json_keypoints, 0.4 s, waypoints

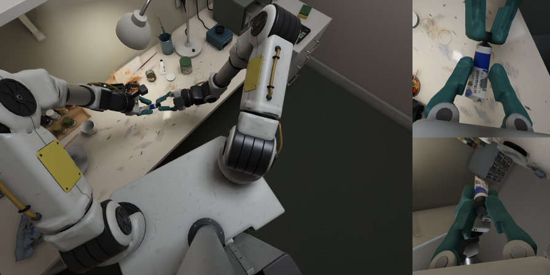R 410 -64 163, 34 92 -20, -73 12 -67, 11. L 423 -17 164, 5 -57 -82, -90 33 -28, 20. Camera -8 -28 806, 31 -18 -93, -49 -87 0
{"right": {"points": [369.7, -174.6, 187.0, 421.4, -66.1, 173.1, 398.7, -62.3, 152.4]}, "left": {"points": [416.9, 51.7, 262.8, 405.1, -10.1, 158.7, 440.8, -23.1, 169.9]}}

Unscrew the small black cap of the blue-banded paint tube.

{"right": {"points": [368.1, -174.9, 186.7, 409.0, -62.4, 173.1, 409.5, -67.1, 152.3]}, "left": {"points": [417.1, 51.6, 263.0, 400.7, -8.6, 157.5, 445.5, -24.8, 171.5]}}
